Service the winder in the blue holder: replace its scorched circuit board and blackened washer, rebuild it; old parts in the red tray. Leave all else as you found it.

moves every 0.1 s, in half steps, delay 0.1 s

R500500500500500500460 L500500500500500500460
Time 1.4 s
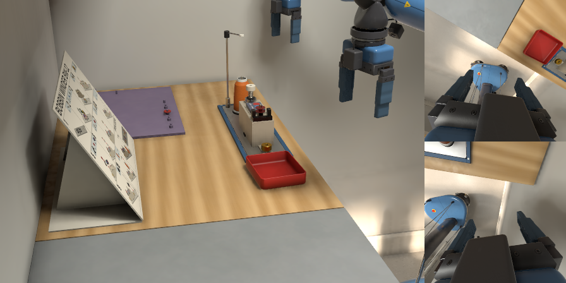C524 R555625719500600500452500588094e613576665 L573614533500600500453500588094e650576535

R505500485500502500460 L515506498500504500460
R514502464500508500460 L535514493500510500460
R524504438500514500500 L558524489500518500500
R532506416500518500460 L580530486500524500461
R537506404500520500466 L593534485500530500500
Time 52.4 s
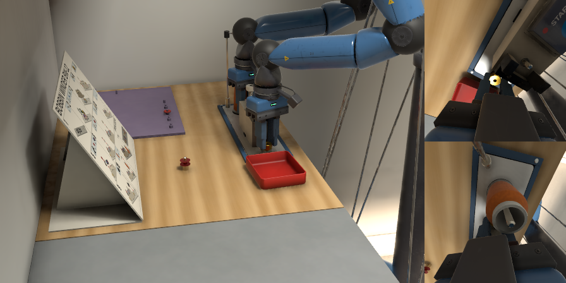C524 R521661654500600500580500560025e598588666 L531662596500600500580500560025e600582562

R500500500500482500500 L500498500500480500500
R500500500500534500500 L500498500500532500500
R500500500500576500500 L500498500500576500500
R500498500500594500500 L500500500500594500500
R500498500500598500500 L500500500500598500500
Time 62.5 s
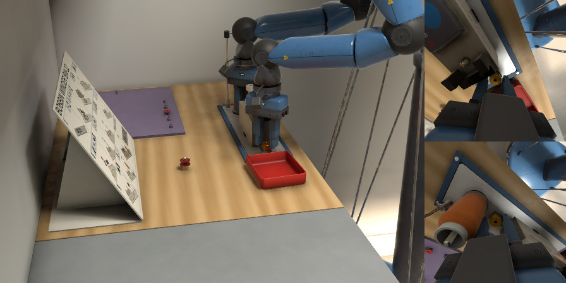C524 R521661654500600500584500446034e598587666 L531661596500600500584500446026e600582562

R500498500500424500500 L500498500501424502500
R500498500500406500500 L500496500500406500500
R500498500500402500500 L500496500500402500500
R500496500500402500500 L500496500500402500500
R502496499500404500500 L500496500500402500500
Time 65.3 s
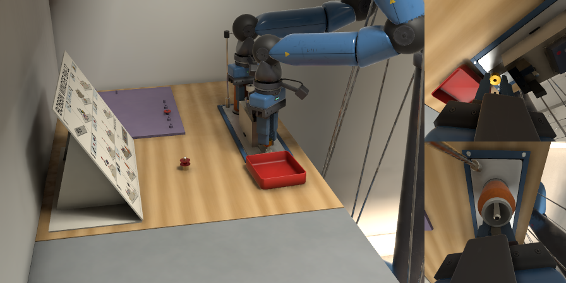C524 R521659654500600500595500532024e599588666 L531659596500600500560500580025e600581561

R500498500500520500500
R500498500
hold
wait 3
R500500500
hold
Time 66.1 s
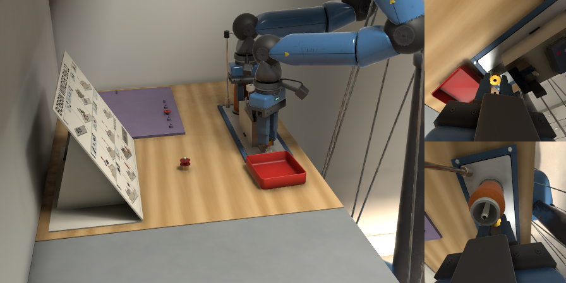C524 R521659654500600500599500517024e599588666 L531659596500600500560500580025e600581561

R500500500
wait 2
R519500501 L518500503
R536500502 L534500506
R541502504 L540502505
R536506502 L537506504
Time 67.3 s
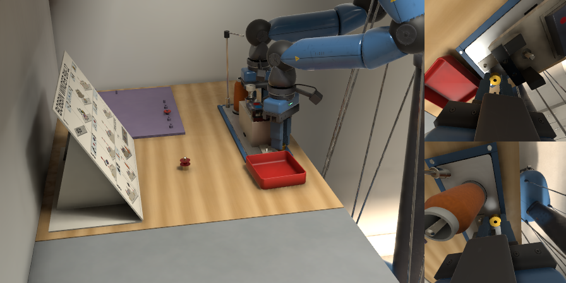C524 R529663655500600500599500517024e607590667 L539663597500600500560500580025e601579553

R501502502500500500500
hold
R500500500 L500500500
hold
hold
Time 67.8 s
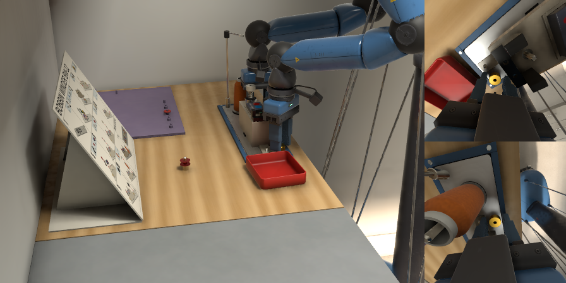C524 R530664655500600500599500516036e607589667 L539664597500600500560500580037e601579553

hold
R500482500500492500500 L500478500500514500500
R502464499500484500500 L500456500500528500500
R504458500500480500500 L502446499500532500500
R510460501500478500500 L502446499500534500500
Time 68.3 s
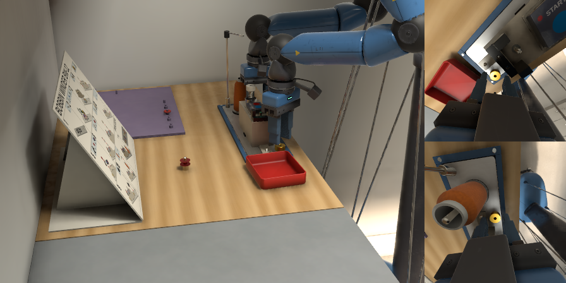C524 R530659655500600500597500524036e608590667 L539657597500600500571500571037e602578552

R526464505500476500500 L499446503500536500500
R544468509500472500500 L498446504500536500500
R559470510500468500500 L493452511499536498500
R570470508500466500500 L486460520499536498500
R574470503502464499500 L478470529500536500500
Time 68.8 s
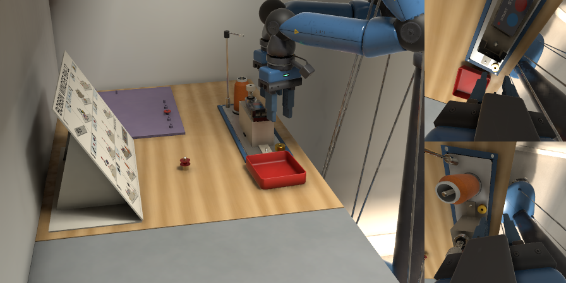C524 R541649657499600500587501549036e618591669 L538643599500600500590500543037e602578551

R572470497502464499500 L471476538500534500500
R571470491499464498500 L469482550500530500500
R567470488499466498500 L467490563500522500540
R557474490500470500500 L467496575500512500540
R544480493500478500500 L471500582500504500540
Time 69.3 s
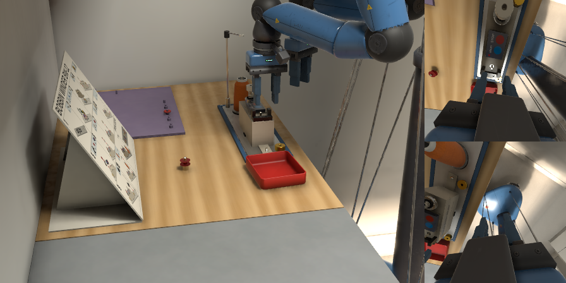C524 R560640655499600500566500575036e636590673 L530638613500600500599500517037e589584556

R526490497499488498500 L478502569500500500536
L484500549
R500500500 L492500526
hold
hold
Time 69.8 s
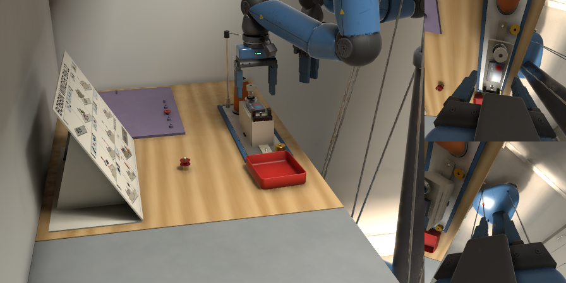C524 R564639655500600500560500580036e641589675 L525639626500600500599500517078e576589565

hold
hold
hold
L498518501
L500536500
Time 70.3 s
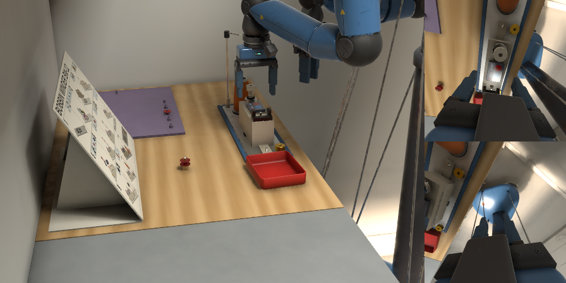C524 R564638654500600500560500580036e641589675 L526639626500600500599500517078e576589565

L502544499
L502542499
L500538500
L500532500
L500528500
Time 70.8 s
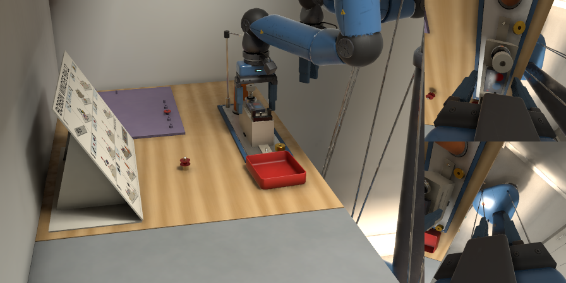C524 R564638654500600500560500580036e641589675 L526650626500600500599500517078e576589564

L500524500
L500514500
hold
hold
L500500500500500500460
L500500500500500500460
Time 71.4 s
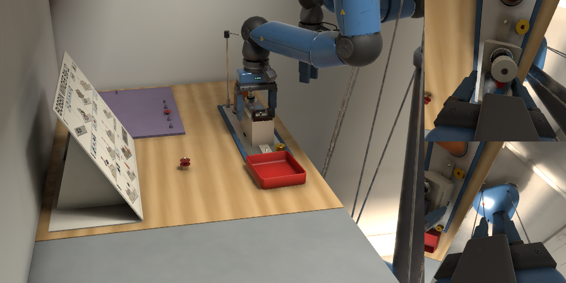C524 R564638654500600500560500580036e641589675 L526655626500600500599500517078e576589565

L500500500500500500460
L500498500500500500460
L502500499500500500460
L502500499500500500490
L502500499500500500490
L502500499500500500490
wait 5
L500490500
L500480500
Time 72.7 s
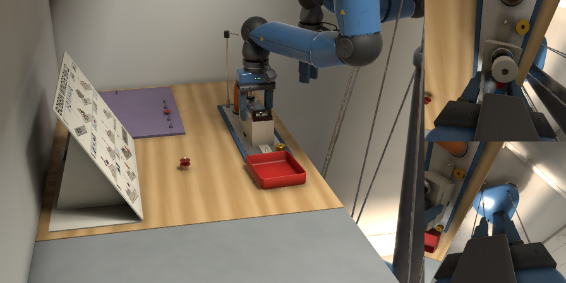C524 R564639654500600500560500580036e641589675 L525655626500600500599500517058e576589565

L500468500
L500460500
L501452502
L501442502
L500440500
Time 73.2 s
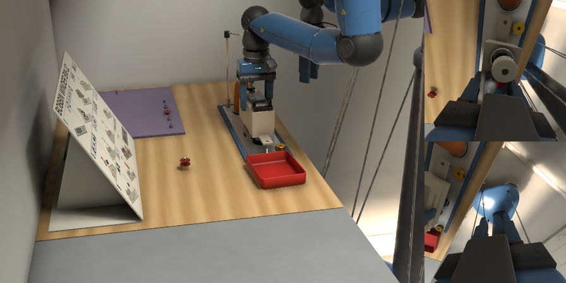C524 R565638654500600500560500580036e641589675 L526646626500600500599500517058e577589564

L498440501
L500446500
L500454500
L500474500
hold
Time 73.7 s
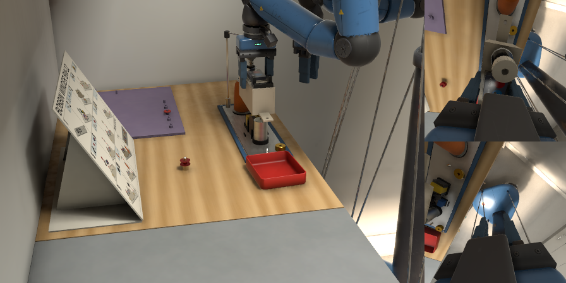C524 R564639654500600500560500580036e641589675 L526631626500600500599500517058e575589566

L500498500
hold
L499498498
L486494485
L473490469498500501500
L457488453497500502500
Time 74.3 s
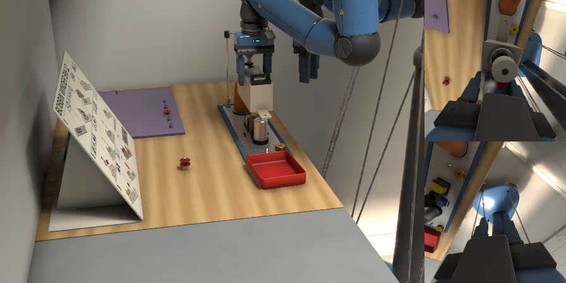C524 R564639654500600500560500580036e641589675 L523630624500600500599500517058e576589566

L445492442495500503500
L439508436
L439526436500500500500
L444542440
L450554446500500500500
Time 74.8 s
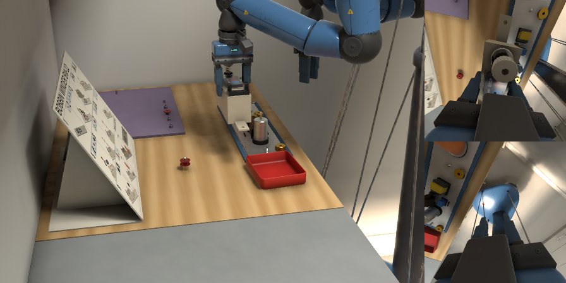C524 R564638654500600500560500580036e641589675 L508633608500600499599500516058e578590571

L459562454500500500500
L467566464501500502500
L479564475501500502500
L490556487
L498542497
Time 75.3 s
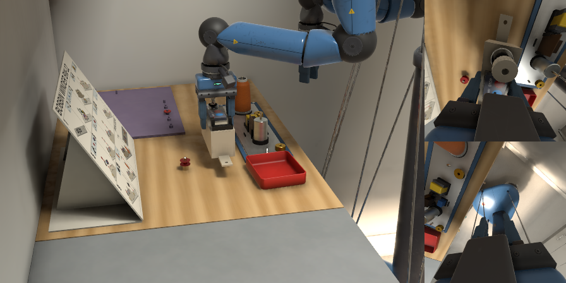C524 R564638654500600500560500580036e641589675 L499650598500600500599500517058e576590576

L500528500
L501518502
L501514502500500500524
L500508500
hold
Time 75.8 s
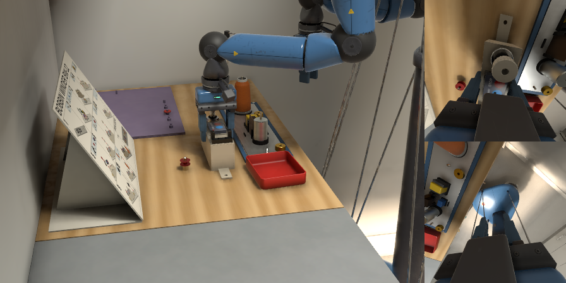C524 R564638654500600500560500580036e641589675 L499657598500600500599500516058e576590576

hold
hold
hold
hold
hold
L500476500
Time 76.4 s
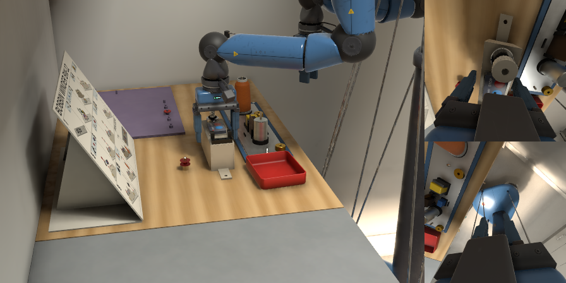C524 R564639654500600500560500580036e641589675 L499657598500600500599500516082e576590576

L501448502
L505424504
L512412509500500500497
L524414518
L535424524501500502500
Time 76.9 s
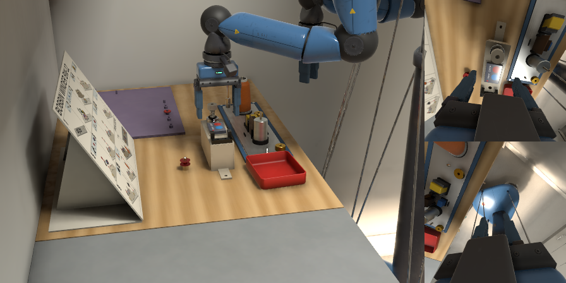C524 R564639654500600500560500580036e641589675 L501639599499600500599501516082e577590575

L532444523
L525464520500500500500
L523486524
L527506531
L539522547
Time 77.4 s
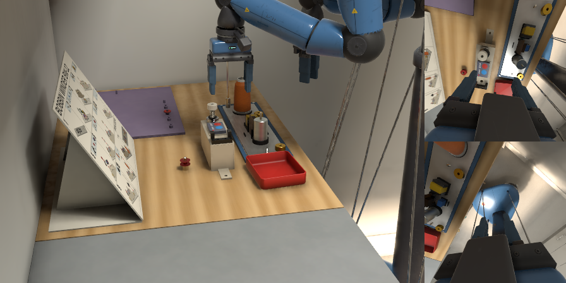C524 R564638654500600500560500580036e641589675 L509629606498600500599502516079e579589572

L550530561501500497500
L555532567
L557532566
L546526554
L532518539
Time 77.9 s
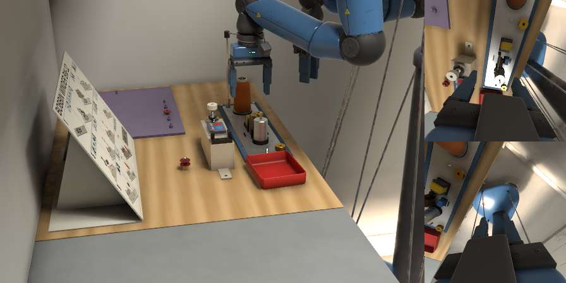C524 R564638654500600500560500580036e641589675 L523637622499600499599501516079e578589566

L517508520501500497500
hold
L500500500502500499500
L500500500
L500504500500500500496
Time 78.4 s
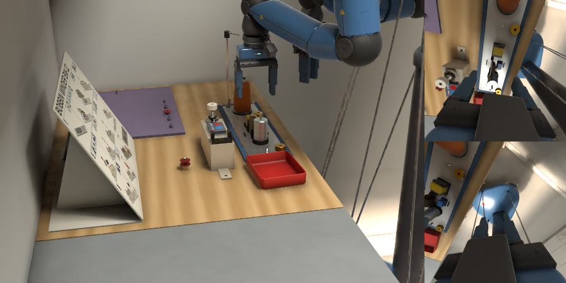C524 R564639654500600500560500580036e641589675 L525639626500600500599500517079e576589565

L496522498
L494544494500500500496
L493554492500500500496
L493552492
L495546496500500500496
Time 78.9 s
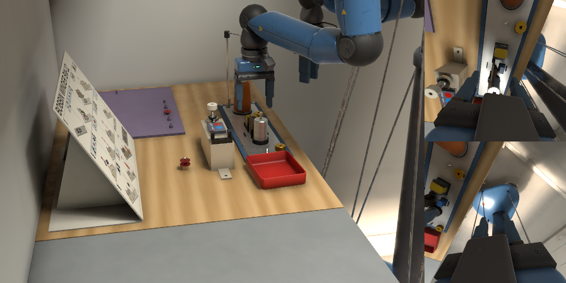C524 R564638654500600500560500580036e641589675 L524648625500600500599500517071e577589565

L499540498
L500536500501500502496
L500530500
L500518500500500500496
hold
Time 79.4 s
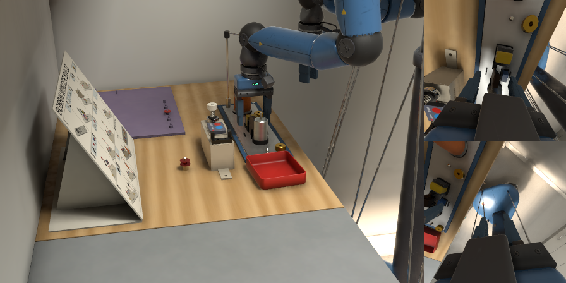C524 R564638654500600500560500580036e641589675 L524659624500600500599500517059e577589565

L500498500500500500496
hold
L500500500500500500496
L500500500
L500500500500500500496
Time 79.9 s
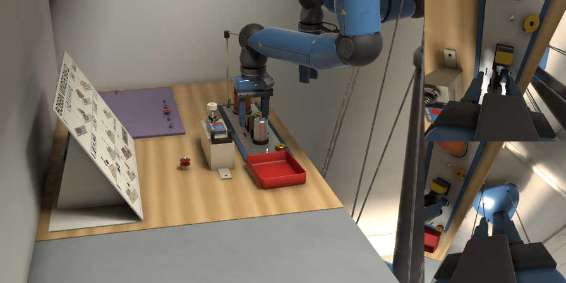C524 R564638654500600500560500580036e641589675 L524659625500600500599500517051e577589565

hold
L500500500500500500496
hold
L500498500500500500496
hold
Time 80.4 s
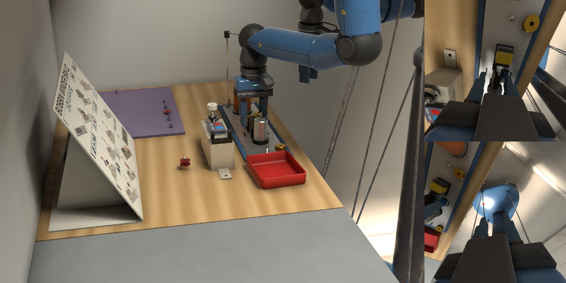C524 R564638654500600500560500580036e641589675 L524659625500600500599500517039e577589565

L500500500500500500496
hold
L500500500500500500496
hold
L500498500500500500496
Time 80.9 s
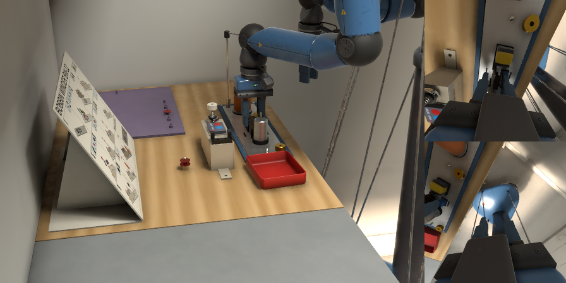C524 R564638654500600500560500580036e641589675 L524659625500600500599500517031e577589565

hold
L502500499500500500496
hold
L500500500500500500496
hold
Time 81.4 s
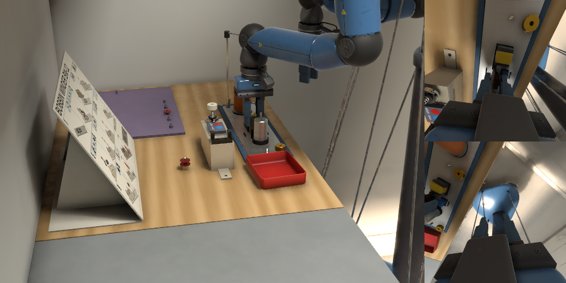C524 R564638654500600500560500580036e641589675 L524659624500600500599500517019e577589565

L500500500500500500496
hold
L500500500500500500496
hold
L500498500502500499497
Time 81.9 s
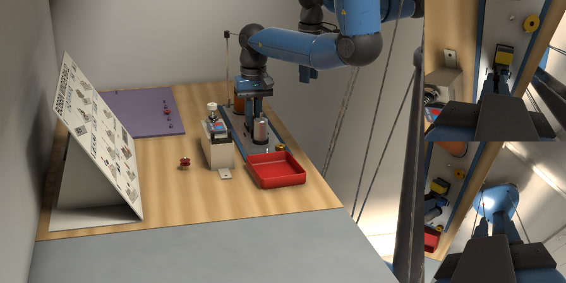C524 R564638654500600500560500580036e641589675 L524659624500600500599500517013e577589565

hold
L500500500500500500497
L500500500500500500497
L500500500500500500497
L500500500500500500497
L500500500500500500497
L500500500500500500497
L500498500500500500497
L500492500500500500497
L500486500500500500497
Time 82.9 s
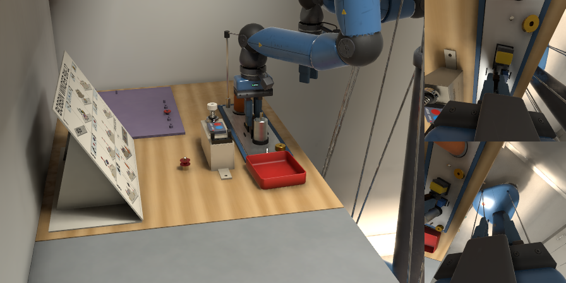C524 R564639654500600500560500580036e641589675 L524658625500600500599500517012e577589565

L502482499500500500497
L502478499500500500497
L500470500500500500505
L500464500
L500476500
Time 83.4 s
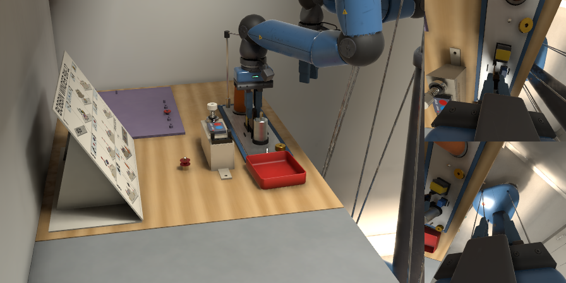C524 R564638654500600500560500580036e641589675 L524652624500600501599500517012e577589565

hold
hold
L498480497499500503500
L493460488499500505500
L482452469497500511500
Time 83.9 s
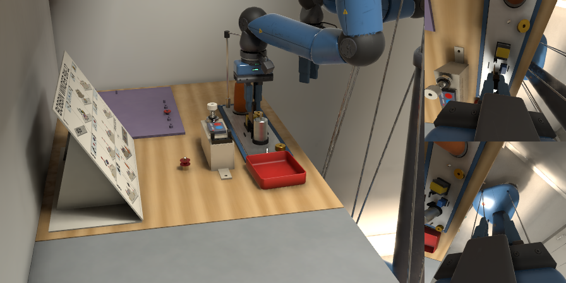C524 R564639654500600500560500580036e641589675 L523647624499600500599501516012e577589565

L475452445497500518500
L484464421496500525500
L497478404495500531500
L516500400493500532500
L530520404495500531500
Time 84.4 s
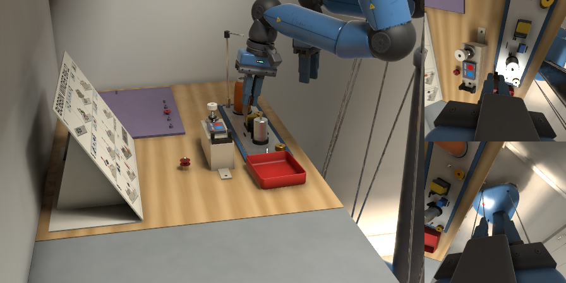C524 R564639654500600500560500580036e641589675 L520638605478598497596522516012e591584556

L539530408496500528500
L541532411495500526500
L538532418495500524500
L531532431496500521500
L524534454497500515500
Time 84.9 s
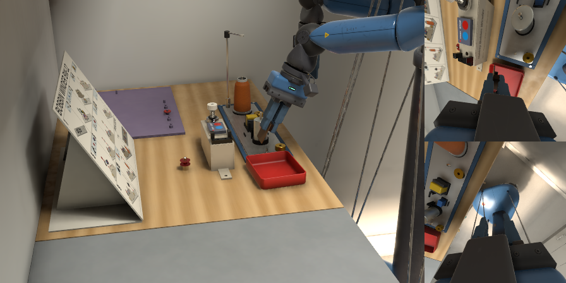C524 R564638654500600500560500580036e641589675 L530646581456589492588545515012e614566540

L515534475e540488537
L506522490499500503500e533498545
hold
L500500500e501500502
hold
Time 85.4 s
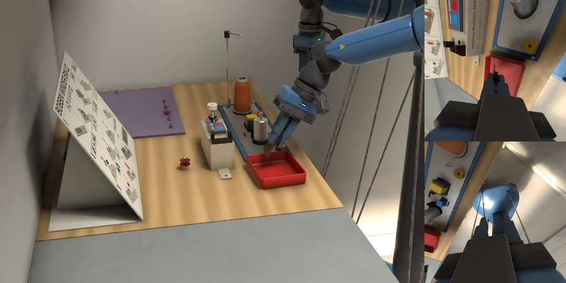C524 R565638655500600500560500580036e641589675 L533651576450586492585550514012e621562543

hold
L505504501501496497500e458502444
L505506501501492497500e409506396
L499506498500490500500e394508402
L496506498498488501500e401510430
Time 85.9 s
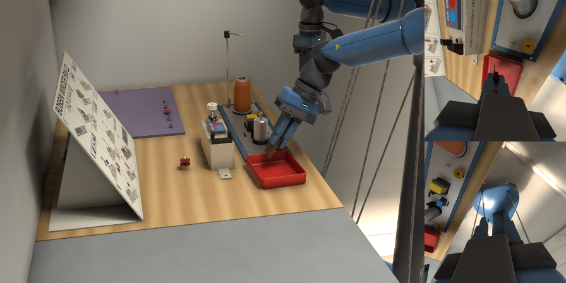C524 R565638655500600500560501580036e641589675 L534652576452587490585549518012e612562533

L499506498498488501500
L503506501500490500500
L504506502500488500500
L505512501500478500500
L504520500500474500500
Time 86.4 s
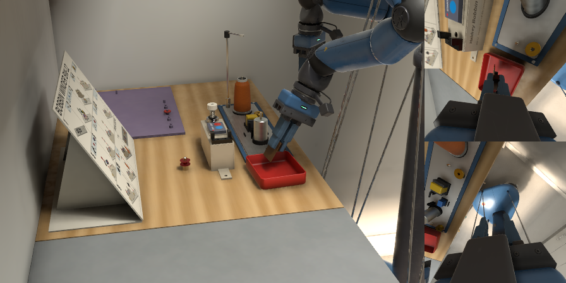C524 R564638654500600500560500580036e641589675 L534654576453587484582550528012e592564521

L498526497500484500500
L493528495
L494522497
L500514500
hold
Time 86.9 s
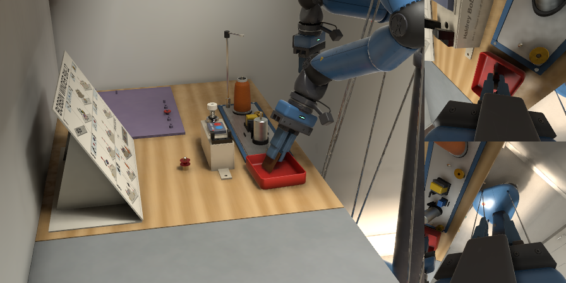C524 R564638654500600500560500580036e641589675 L533661575455587479579550536012e593569527

L498502501
hold
hold
hold
L502498499500500500522
L503496501
